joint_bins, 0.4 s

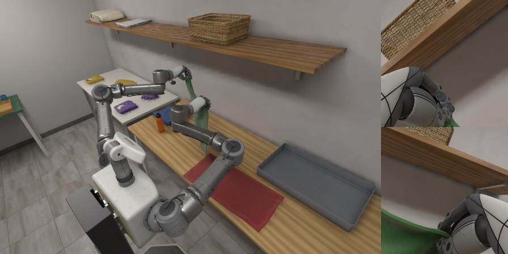R joints 96 23 -65 106 18 -106 105, 667 116 494, 69 17 -70, 72 -28 64, 0, tips 18 48 132, 27 59 135, 6 59 134, -11 54 132. L joints 133 80 -124 101 46 -31 83, 772 345 577, 64 -1 -77, -77 1 -64, 0, tips 19 -54 131, 26 -60 135, 7 -59 135, -11 -54 132. Torso joints 693. Base. Camera -118 -634 1131, 53 61 -58, 70 -70 -9

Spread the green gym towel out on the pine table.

144 141 138 116 163 149 84 0 128 128 128 128 128 128 128 128 128 128 128 128 128 140 132 132 150 143 97 0 128 128 128 128 129 128 128 128 128 128 128 128 129 128 128 128
